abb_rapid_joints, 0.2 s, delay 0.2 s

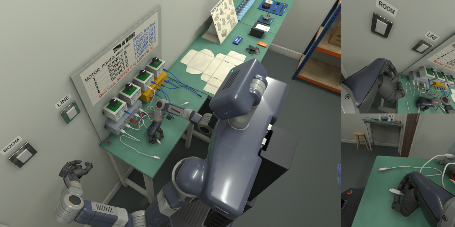R joints 10 22 -11 59 49 -91 -62, 411 -83 -4, -44 19 -88, 38 92 0, 8, tips 18 30 106, 18 63 108, 7 44 74, -9 40 66, -21 39 60. L joints 57 46 -20 92 74 -100 41, 495 315 371, 8 -87 -48, -94 -23 25, 11, tips 17 -28 106, 17 -66 108, 7 -43 74, -10 -40 66, -21 -39 60. Torso joints 667. Base. Camera 30 464 1216, 28 -51 -81, -86 -51 2
T_ROB_R: MoveAbsJ [10.1,21.6,-10.9,59.1,48.8,-90.7,-62.2], vmax, fine, tool0;
T_ROB_R: g_MoveTo 8.1;
T_ROB_R: Set_thumb [17.9,30.3,106.0];
T_ROB_R: Set_index [17.9,62.9,107.6];
T_ROB_R: Set_middle [6.7,43.8,73.7];
T_ROB_R: Set_ring [-9.4,40.0,65.6];
T_ROB_R: Set_little [-21.2,38.7,59.6];
T_ROB_L: MoveAbsJ [57.1,46.0,-20.0,92.1,73.5,-99.8,41.2], vmax, fine, tool0;
T_ROB_L: g_MoveTo 11.0;
T_ROB_L: Set_thumb [17.4,-28.2,106.2];
T_ROB_L: Set_index [17.4,-65.7,107.6];
T_ROB_L: Set_middle [6.7,-42.9,74.0];
T_ROB_L: Set_ring [-9.9,-40.3,65.8];
T_ROB_L: Set_little [-21.3,-38.8,59.7];
Set_torso [666.7];
Set_base [0.0,0.0,0.0];

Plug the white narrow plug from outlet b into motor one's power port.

T_ROB_R: MoveAbsJ [10.1,21.6,-10.9,58.7,48.7,-90.4,-62.3], vmax, fine, tool0;
T_ROB_R: g_MoveTo 0.8;
T_ROB_R: Set_thumb [17.0,35.5,106.0];
T_ROB_R: Set_index [17.9,57.9,107.6];
T_ROB_R: Set_middle [6.6,43.8,73.3];
T_ROB_R: Set_ring [-9.4,40.1,65.6];
T_ROB_R: Set_little [-21.0,38.6,59.7];
T_ROB_L: MoveAbsJ [57.0,46.1,-20.0,92.0,73.5,-99.7,41.2], vmax, fine, tool0;
T_ROB_L: g_MoveTo 11.1;
T_ROB_L: Set_thumb [17.2,-27.9,106.2];
T_ROB_L: Set_index [17.3,-65.5,107.6];
T_ROB_L: Set_middle [6.6,-42.9,74.2];
T_ROB_L: Set_ring [-10.0,-40.2,65.7];
T_ROB_L: Set_little [-21.0,-38.8,59.8];
